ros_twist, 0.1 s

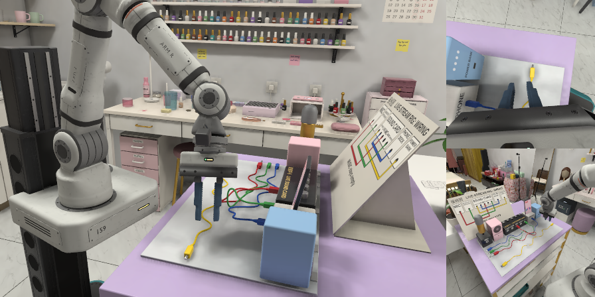R 526 -54 76, 21 -34 -92, -86 -52 -1, 24. Camera 857 -530 412, -50 80 -32, 84 54 3

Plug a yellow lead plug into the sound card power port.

twist: {linear: {x: -0.048, y: -0.065, z: -0.063}, angular: {x: 0.00, y: -0.02, z: -0.50}}
gripper: {position: 0.024}
